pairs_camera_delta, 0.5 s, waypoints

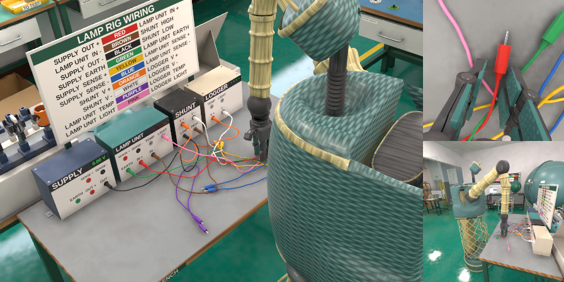R 199 44 1953, 13 76 63, 44 53 -73, 28. Base. Camera 2064, -8 -78 -62

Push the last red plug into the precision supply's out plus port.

position x=+0 y=+2 z=+2 rotation rx=+0.2 ry=+0.0 rz=-0.1 grip=-1 | base forward=+0 left=+0 turn_left=+0.0
